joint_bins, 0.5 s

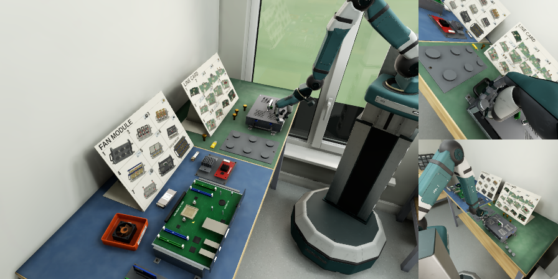R joints 59 42 130 -29 0, 304 -384 68, 0 0 -100, 51 -86 0, 1, tips 3 35 123, 28 58 125, 7 45 75. Torso joints 805. Base. Camera 1377 136 832, -57 -54 -62, -69 73 0

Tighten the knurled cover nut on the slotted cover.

128 128 128 128 128 0 131 129 126 124 129 127 128 128 129 128 128 128 128
